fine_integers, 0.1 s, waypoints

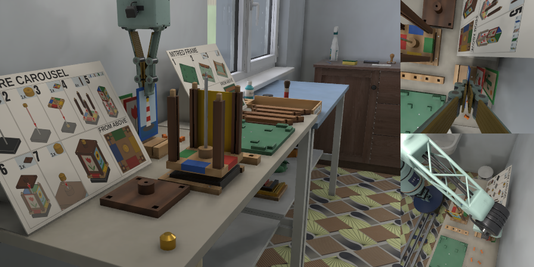R 955 -324 188, 0 0 -100, 100 -1 0, 2. Camera 329 661 384, 41 -87 -27, -91 -43 0
95494,-32398,18791,-22268,-22154,63,182

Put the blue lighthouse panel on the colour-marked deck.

89042,-30583,30160,-26456,-16879,87,0
